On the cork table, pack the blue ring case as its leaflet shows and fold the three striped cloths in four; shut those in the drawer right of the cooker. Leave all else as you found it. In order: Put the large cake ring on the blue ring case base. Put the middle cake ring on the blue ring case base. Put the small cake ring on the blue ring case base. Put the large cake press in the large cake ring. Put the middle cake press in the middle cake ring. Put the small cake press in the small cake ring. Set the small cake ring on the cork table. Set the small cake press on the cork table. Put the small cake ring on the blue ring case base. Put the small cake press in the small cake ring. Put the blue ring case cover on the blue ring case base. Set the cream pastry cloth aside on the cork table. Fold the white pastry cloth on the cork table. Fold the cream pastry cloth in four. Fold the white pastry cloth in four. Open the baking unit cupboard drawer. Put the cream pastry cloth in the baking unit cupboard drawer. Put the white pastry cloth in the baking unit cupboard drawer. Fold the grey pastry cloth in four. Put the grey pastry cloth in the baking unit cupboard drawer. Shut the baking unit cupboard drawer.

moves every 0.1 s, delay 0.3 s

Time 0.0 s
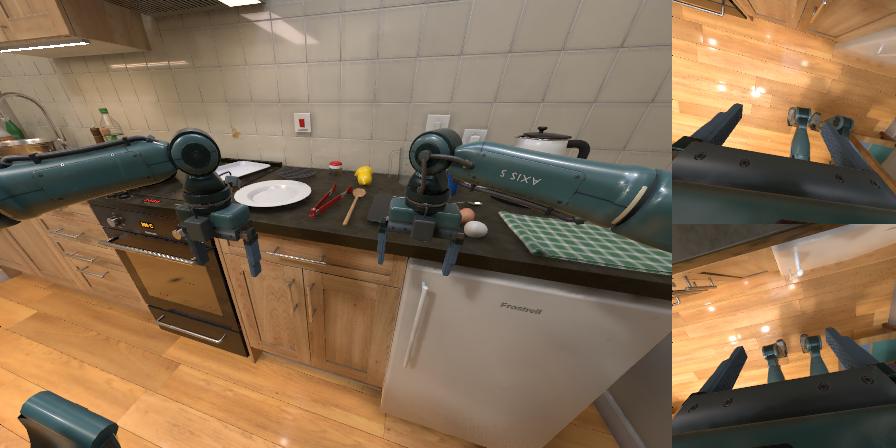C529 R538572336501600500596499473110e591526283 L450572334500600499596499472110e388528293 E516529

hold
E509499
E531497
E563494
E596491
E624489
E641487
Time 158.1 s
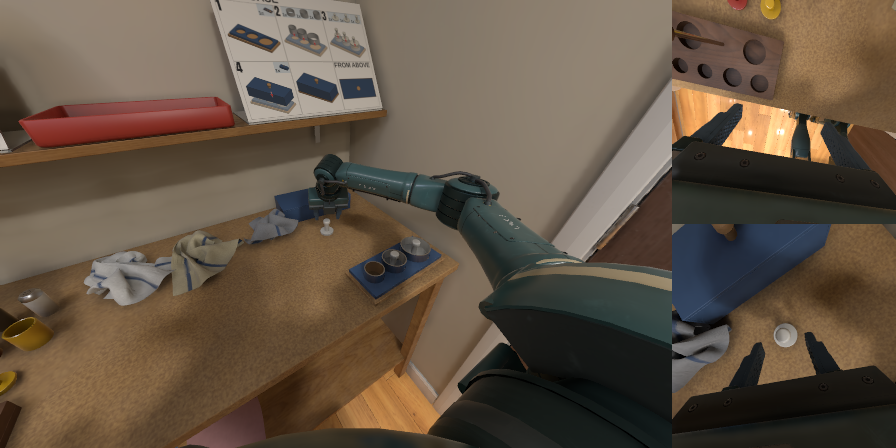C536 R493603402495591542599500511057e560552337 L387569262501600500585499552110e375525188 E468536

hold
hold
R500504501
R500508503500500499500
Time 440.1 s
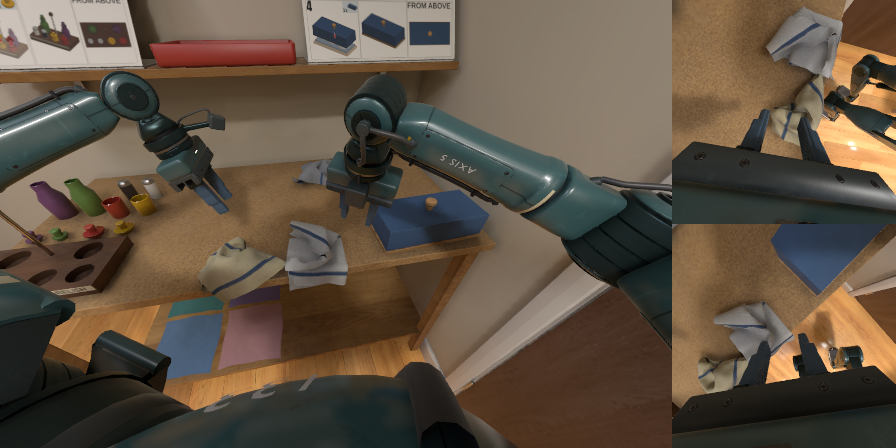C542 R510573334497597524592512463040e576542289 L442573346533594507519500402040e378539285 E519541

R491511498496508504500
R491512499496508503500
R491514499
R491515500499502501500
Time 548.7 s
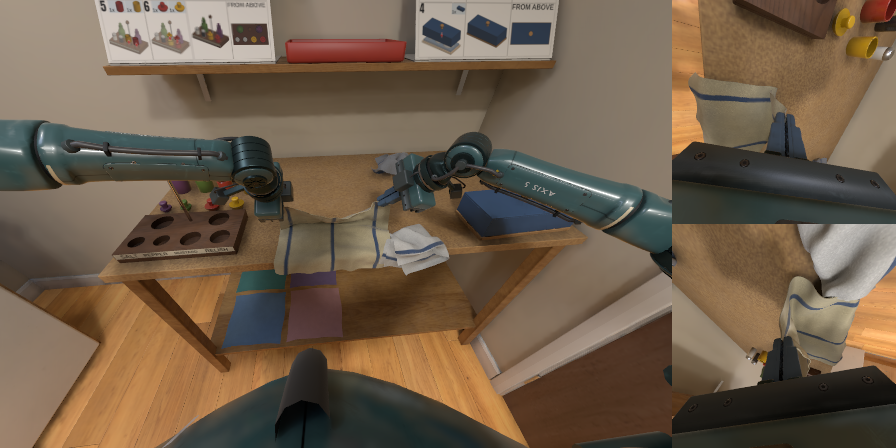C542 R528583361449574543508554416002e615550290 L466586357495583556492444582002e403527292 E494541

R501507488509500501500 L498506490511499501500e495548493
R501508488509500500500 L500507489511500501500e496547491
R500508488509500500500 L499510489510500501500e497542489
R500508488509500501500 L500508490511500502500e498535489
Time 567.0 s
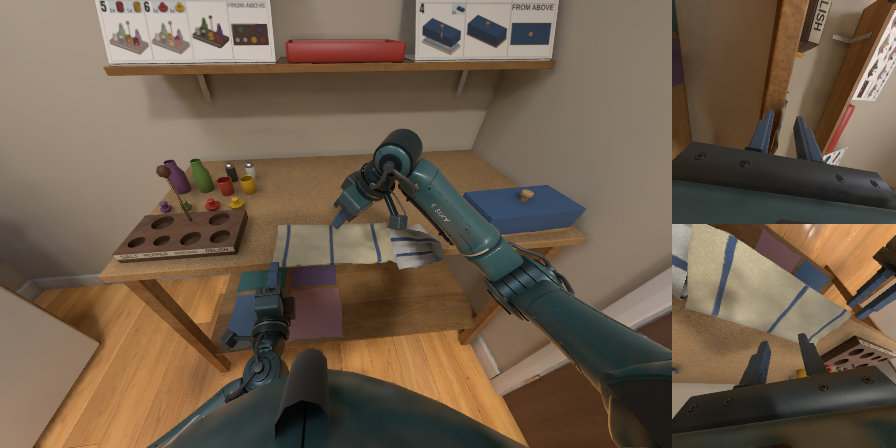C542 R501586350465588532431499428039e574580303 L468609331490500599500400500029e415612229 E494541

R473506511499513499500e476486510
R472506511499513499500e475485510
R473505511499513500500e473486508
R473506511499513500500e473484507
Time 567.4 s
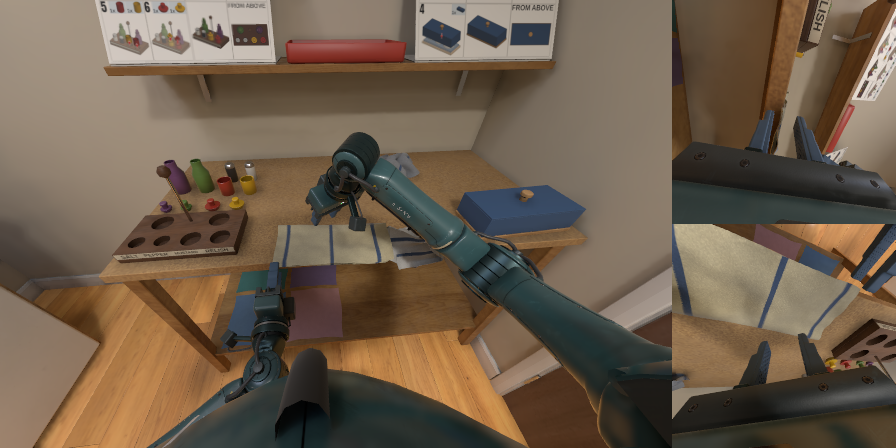C542 R491589354472589537419499441039e566577306 L468609331490500599500400500029e415612229 E494541

R473506510499513500500e470483506
R475506510499513499500
R477507509499512499500
R482508507499510500500e477491499
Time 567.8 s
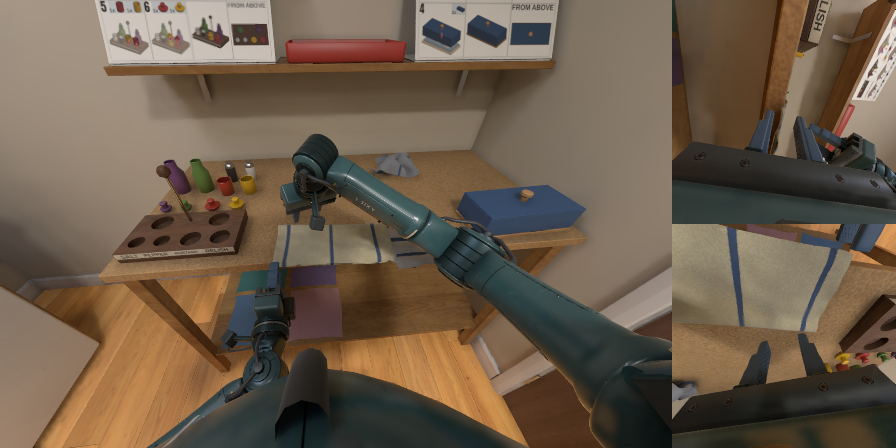C542 R479591359481590540409499458039e554571310 L468609331490500599500400500029e415612229 E494541

R486508505500507500500e485489501
R489509503500506500500e490493499
R490509502500506500500
R491510502500506501500
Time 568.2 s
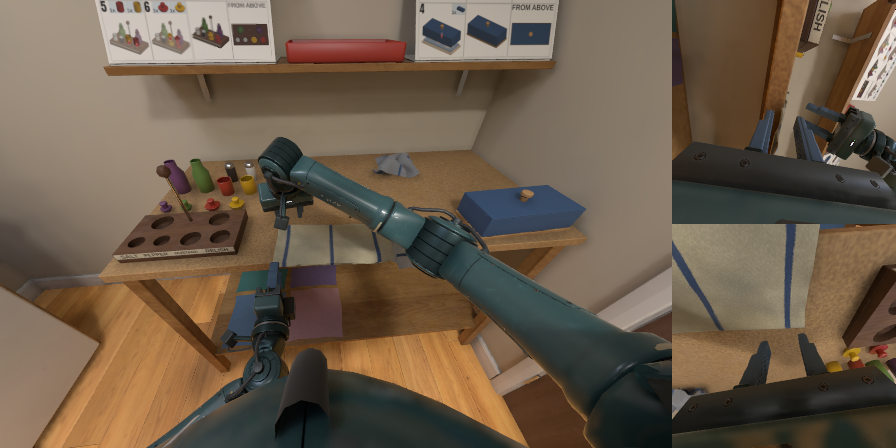C542 R469595363490591541403500476039e541564310 L468609331490500599500400500029e415612229 E494541

R492510502500505501500e490498498
R493509502500505500500e491494499
R494507502500506500500e491494499
R496505501e493497499
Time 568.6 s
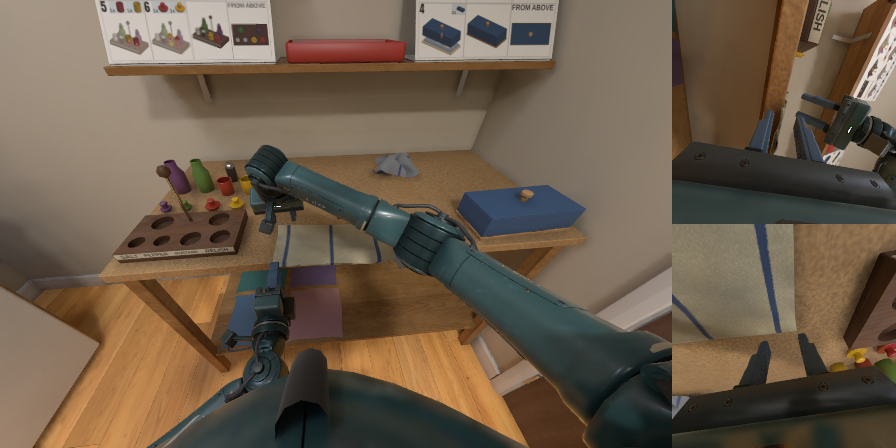C542 R465599364493591542401500484039e535563309 L468609331490500599500400500029e415612229 E494541

R497503500
R498502500
hold
hold
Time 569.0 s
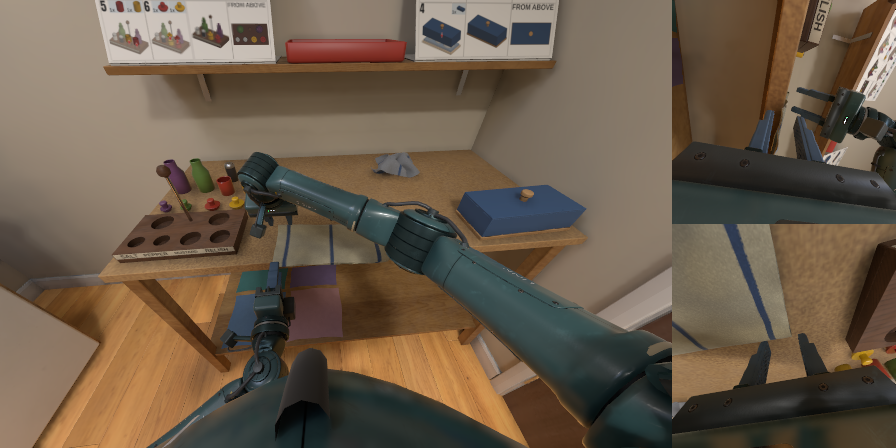C542 R463601364496591542400500490039e533562309 L468609331490500599500400500029e415612229 E494541

hold
L499500503500500500497
L499500506500500500495
L499500508
L499501508
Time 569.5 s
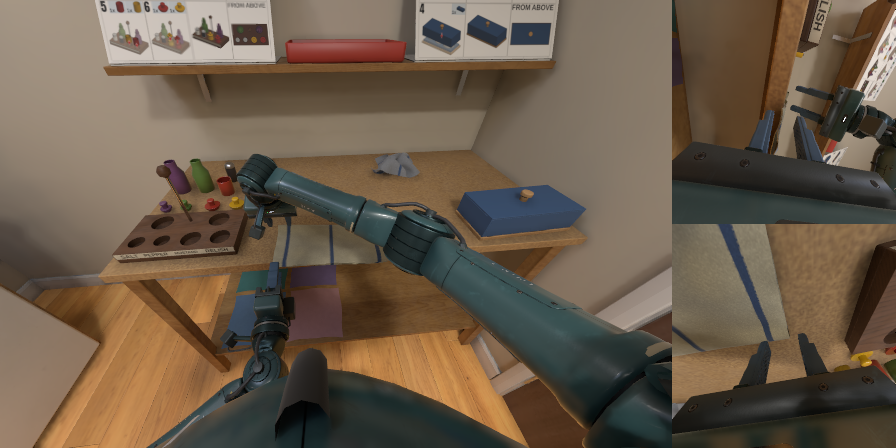C542 R462602364496591542400500490039e532562309 L468609332490500599500400500029e415612230 E494541

L499501507
L500500505
L500500504
L500500503500500500497
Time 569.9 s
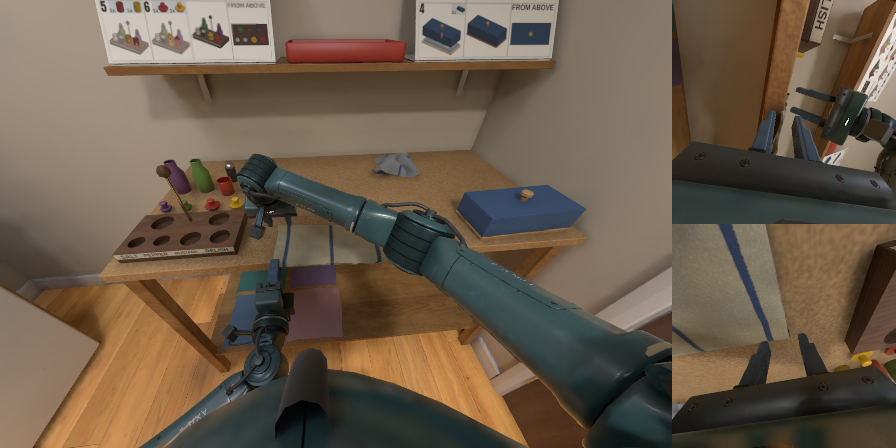C542 R462602364496591542400500490039e532562309 L467609334490500599500400500024e415612231 E494541

hold
hold
hold
hold
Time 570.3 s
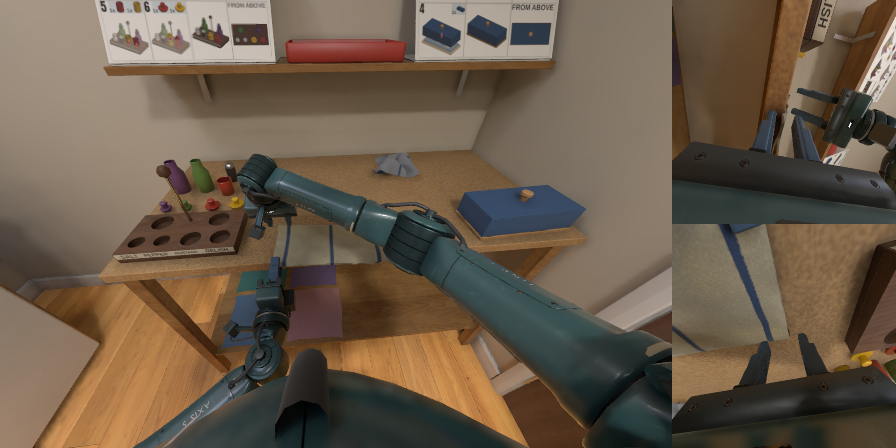C542 R462602364496591542400500490039e532562309 L467609336490500599500400500021e416612232 E494541

hold
L499500501
hold
L498500502
L498501503
L497501504
R500500501
L496501505
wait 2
R499504500 L497500503
R499507500e501500500 L498500501501499501491
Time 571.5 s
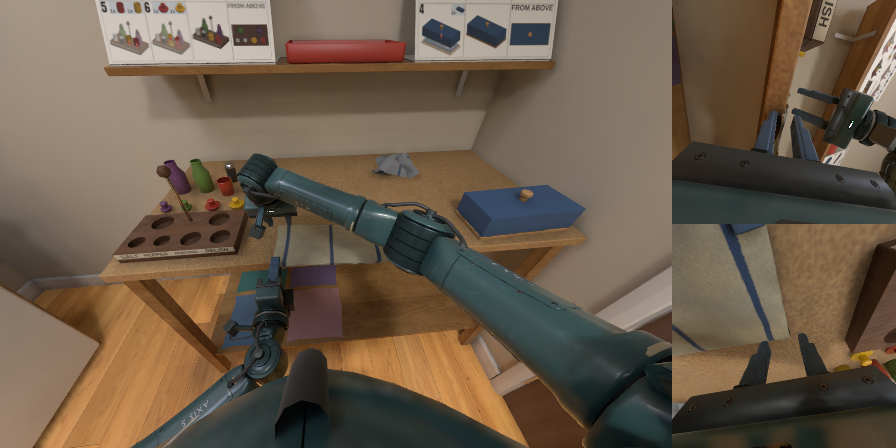C542 R462602365496591542400500490039e532562309 L467609337491501600500400501021e415612233 E494541

R499508500e500500500 L499500500
R499506500 L499500499500499500486
R499507499
R499506499 L500499499500500500495
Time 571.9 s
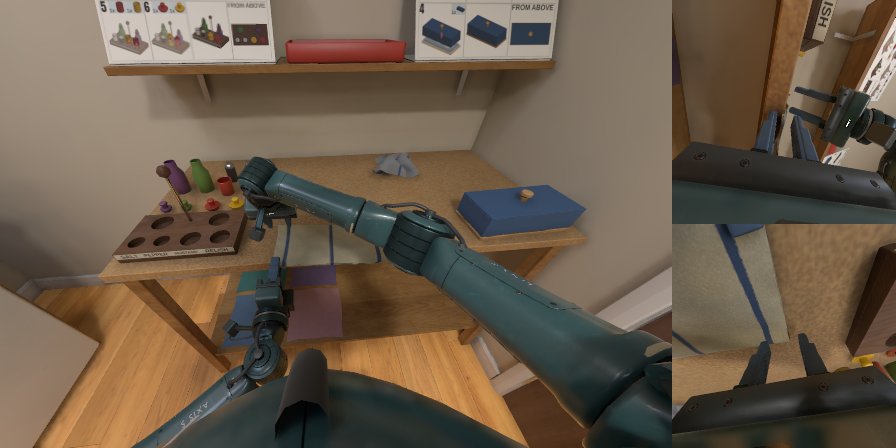C542 R462603364496591542400500490039e532562309 L467609336491500600500400500017e415612232 E494541

R499505500
R499504500 L500500500
R500504500
R500503500
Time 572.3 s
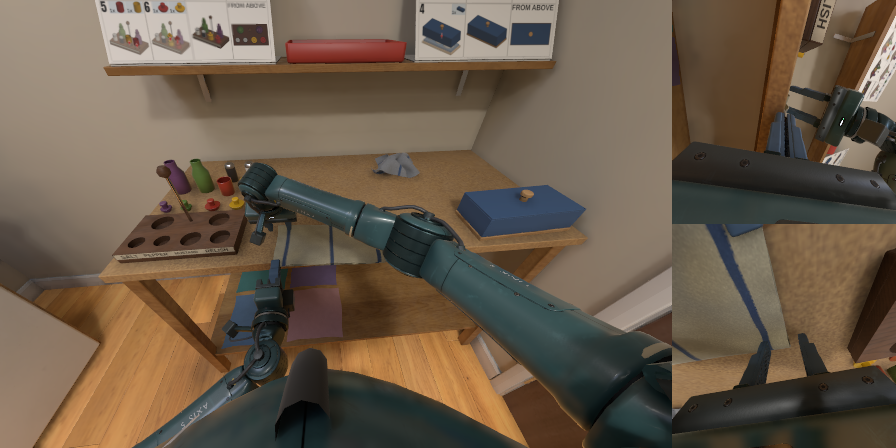C542 R462606364496591542400500490039e532563308 L467609336490500600500400500002e415612232 E494541

R500503500
R500503500
hold
hold
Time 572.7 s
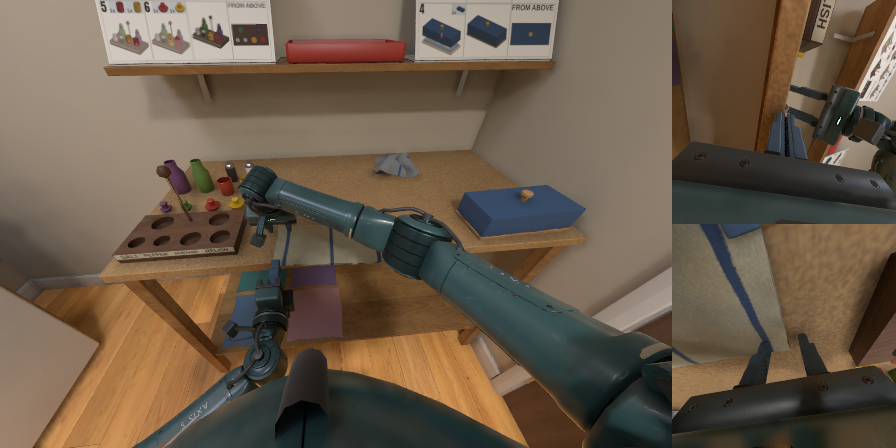C542 R462608364496591542400500490039e532563308 L467609336490500600500400500002e415612232 E494541

hold
R501502500500500500495
R502502500500500500491
R503502500
R502502500499500500495
R503502500
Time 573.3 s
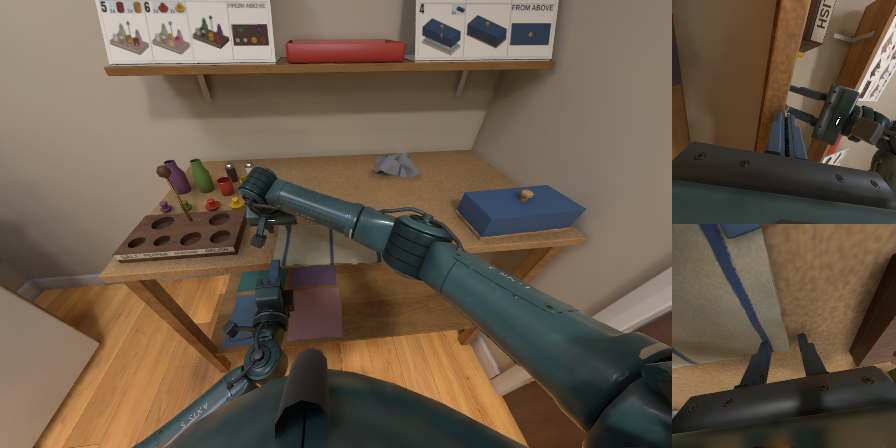C542 R462608364496590543400500490034e532564308 L467609336490500600500400500002e415612232 E494541

R502501500500500500496
R503501500
R503501500500500501496
R503501500
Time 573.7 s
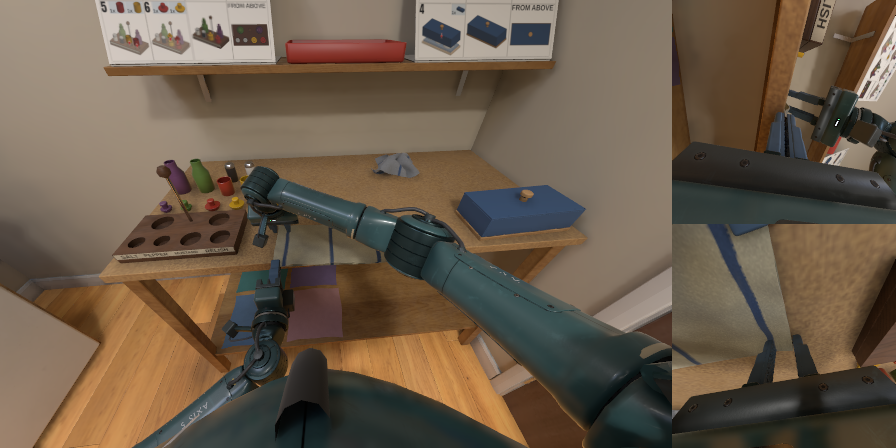C542 R463608365496590543400500490022e533564308 L467609336490500600500400500002e415612232 E494541

R503501500499500500495
R504501500
R504501501500500499494
R504501501
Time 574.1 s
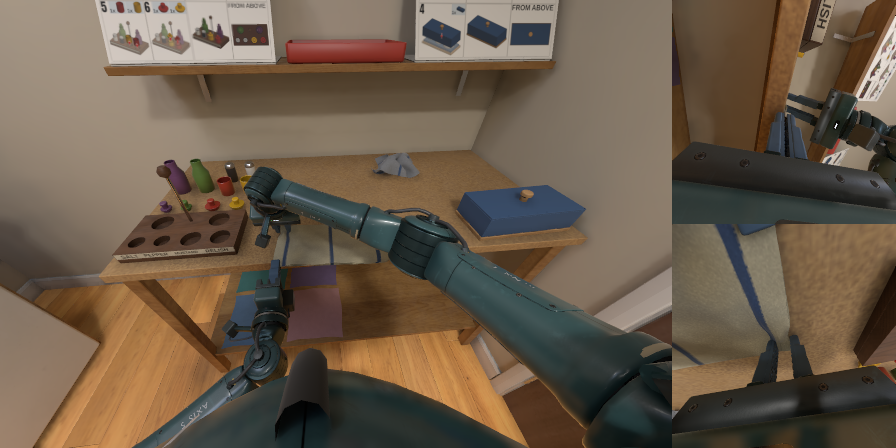C542 R464608364495590543401499490015e535564309 L467609336490500600500400500002e415612232 E494541

R503501501500500500495
R503501501
R503500501
hold
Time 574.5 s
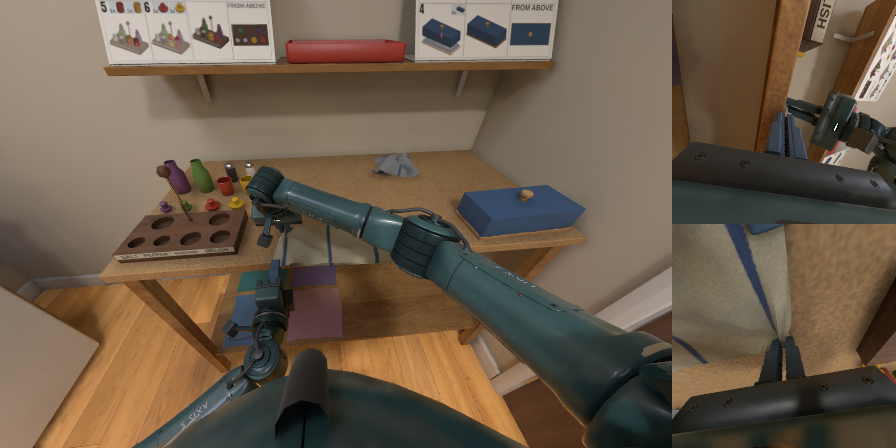C542 R465608364496591542401500490003e535564309 L467609336490500600500400500002e415612232 E494541

hold
hold
hold
hold
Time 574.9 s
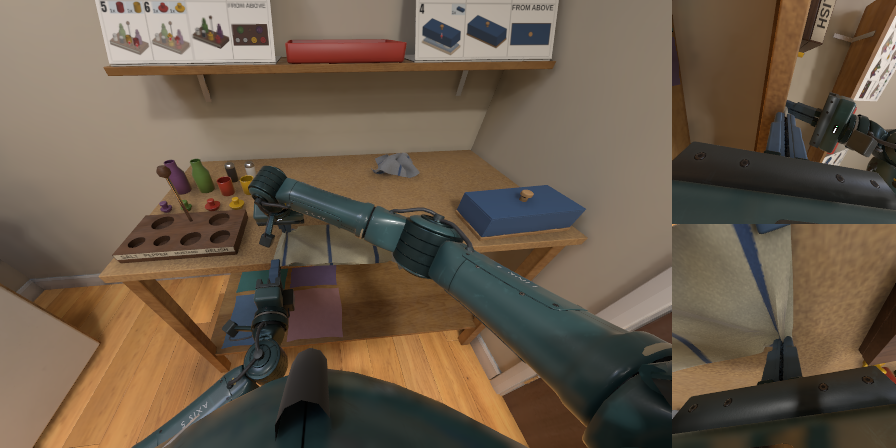C542 R466608364496591542401500490002e537565309 L467609336490500600500400500002e415612232 E494541

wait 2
R501495501 L501495499499500505500
R501490501 L502489498499500510500
R500487501 L503486498499500512500
R500487501 L503487498499499512500
R501486501 L503487498498500511500
R503485502 L504486498498500512500
